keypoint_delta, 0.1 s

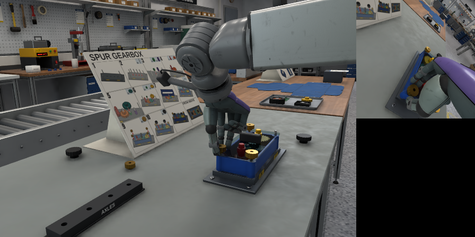R 85 214 590, 0 100 -1, 54 1 84, 29, tips 13 25 121, 23 69 123, 6 69 123, -8 29 68, -17 31 59. Base. Camera 1137, -1 25 97, 100 2 0

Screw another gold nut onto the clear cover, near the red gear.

R501500499518500489481500512t502500501i500500500m500501500r499501506l499501509 B500500500
